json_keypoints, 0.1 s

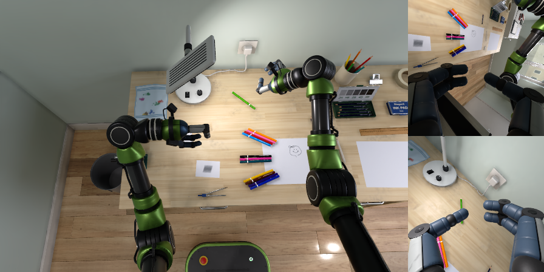R 847 -119 283, 69 31 -66, 66 -65 39, 24, tips 0 -21 129, 12 20 131, -12 20 131. L 563 112 375, 3 -77 -64, 1 -64 77, 26, tips 0 22 129, 12 -21 130, -12 -21 130. Camera 296 117 1076, 36 0 -93, -3 -100 -1
{"right": {"points": [764.2, -155.7, 361.6, 832.7, -104.7, 274.4, 861.4, -133.2, 291.3], "thumb": [0.0, -20.9, 129.5], "index": [11.5, 20.1, 131.0], "middle": [-11.5, 20.1, 131.0]}, "left": {"points": [559.3, 203.7, 451.9, 563.0, 96.9, 392.6, 562.8, 126.2, 357.5], "thumb": [0.0, 21.9, 129.0], "index": [11.5, -21.0, 130.2], "middle": [-11.5, -21.0, 130.2]}}

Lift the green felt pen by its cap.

{"right": {"points": [764.1, -155.5, 336.4, 832.5, -104.4, 249.2, 861.4, -133.1, 266.3], "thumb": [0.0, -21.4, 129.5], "index": [11.5, 20.3, 131.1], "middle": [-11.5, 20.3, 131.1]}, "left": {"points": [559.5, 203.9, 427.1, 563.2, 97.1, 367.9, 563.0, 126.6, 332.6], "thumb": [0.0, 22.0, 129.0], "index": [11.5, -21.2, 130.4], "middle": [-11.5, -21.2, 130.4]}}
